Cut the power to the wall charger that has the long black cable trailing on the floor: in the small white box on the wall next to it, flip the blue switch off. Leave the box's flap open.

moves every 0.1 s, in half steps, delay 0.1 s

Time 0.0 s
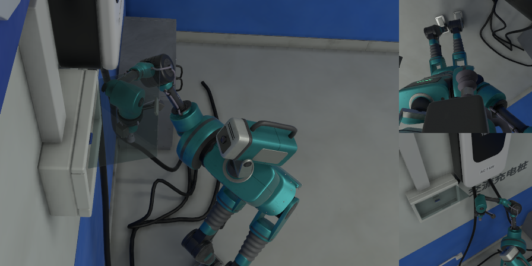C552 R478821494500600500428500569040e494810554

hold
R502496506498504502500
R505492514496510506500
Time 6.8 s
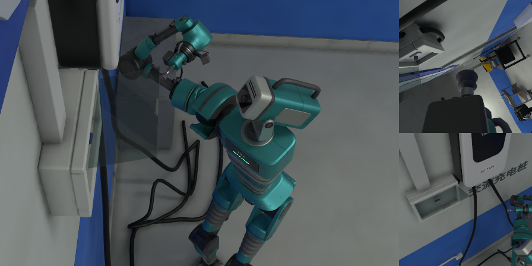C552 R497795531443520421526596506040e476833586

R480482467510512510500
R483480469510514510500
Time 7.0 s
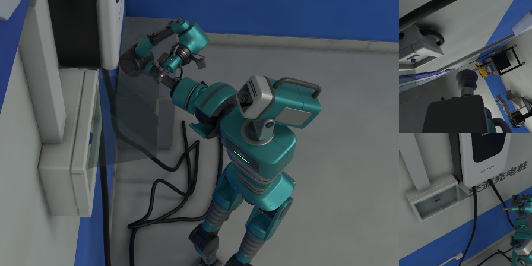C552 R494793527439521424523597509040e475829585

R488478467512514509500e479448443
R493478474510516508500
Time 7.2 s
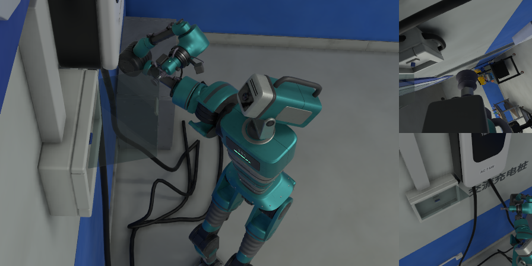C552 R492790522433523429519597513040e473824578

R495478480508516508500
R495478480508514508500e516458499
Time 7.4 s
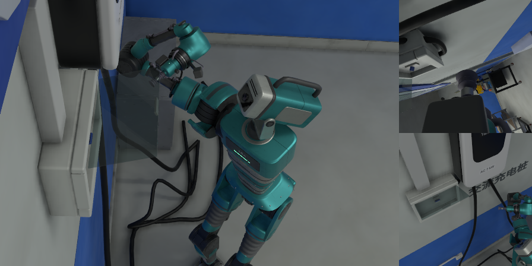C552 R491789520429523433518597515040e473819574

R497476478508514508500e520454505
R497474478506514508500e522452497
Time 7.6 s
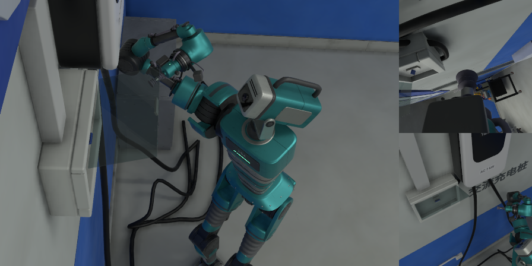C552 R491786517424523439515597518040e475814574

R499468472506516508500e522446493
R496464462508518508500e527438481
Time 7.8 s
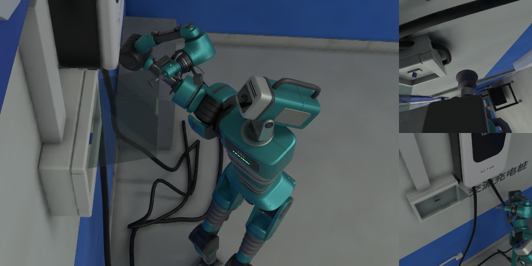C552 R490783515421522443514597518040e477808574

R496454452507520512500e529432473
R493444438505520514500e530430455
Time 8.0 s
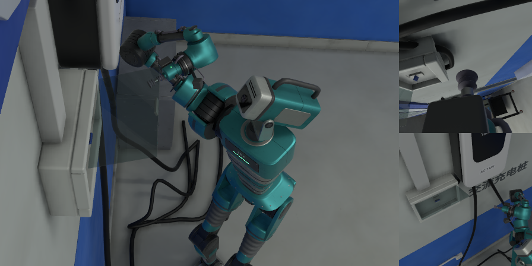C552 R490779510416521450512597520040e481800571

R490440423505520516500e529434437
R486442417505516518500e529444433
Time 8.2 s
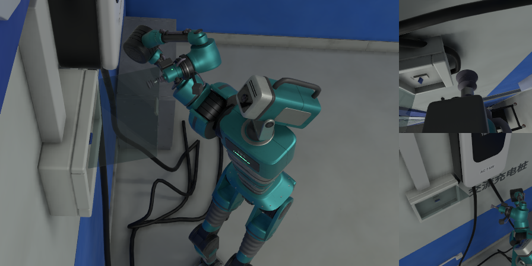C552 R489772503411517457508597522040e484792564

R484446415503512518500
R484448415503510520500
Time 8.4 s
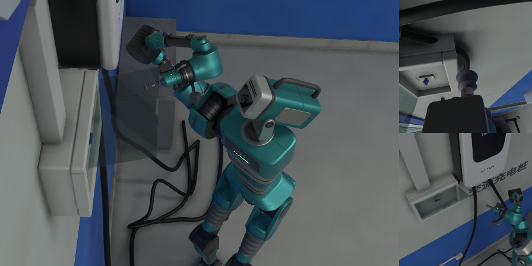C552 R487766494408512463503597524040e487787557

R480452413503508520500
R478456411503504522500
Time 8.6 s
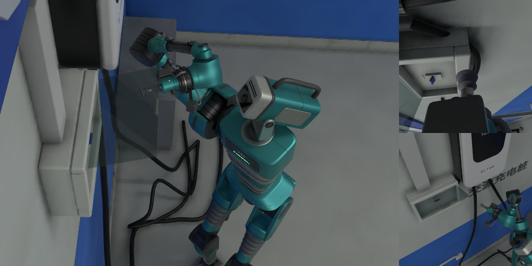C552 R485760484406506467497597525040e490784549

R478458409505502524500
R478460407505500526500
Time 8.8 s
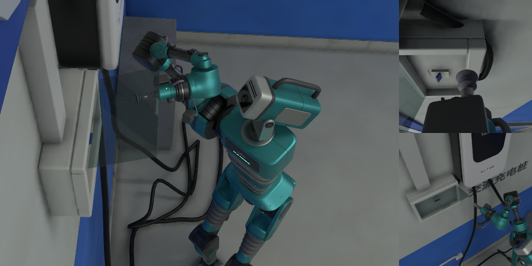C552 R483755474405498469490596526040e492782542

R480460407505500528500
R482462405507498530500
